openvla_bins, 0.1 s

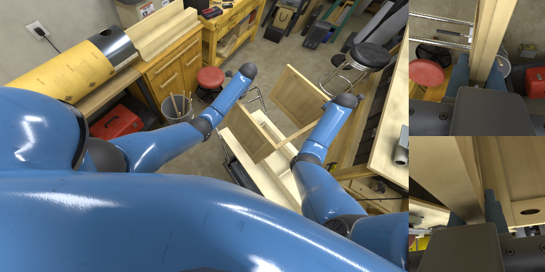R 667 -115 769, 49 9 87, -50 -78 36, 22. L 160 -202 810, -9 28 96, -86 46 -22, 22. Base. Camera 1606, 0 -42 -91

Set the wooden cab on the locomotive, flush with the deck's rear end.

128 131 134 128 128 128 0 128 131 134 128 128 128 0 128 128 128
